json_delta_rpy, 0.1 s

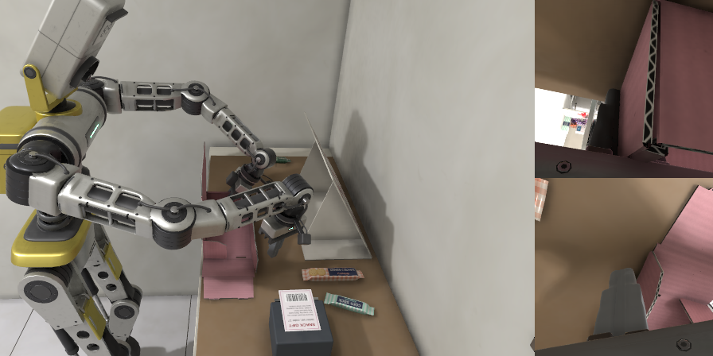R 558 -163 79, -19 10 -98, -80 -59 10, 0. L 429 112 33, -59 0 -81, 0 -100 0, 9. Base. Camera 432 -978 808, 10 85 -52, 99 -9 6

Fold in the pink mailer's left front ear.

{"right": {"position": {"x": -1.8, "y": 0.2, "z": -8.0}, "rotation": {"roll": 0.5, "pitch": -1.3, "yaw": 9.9}}, "left": {"grip": 0.08}}
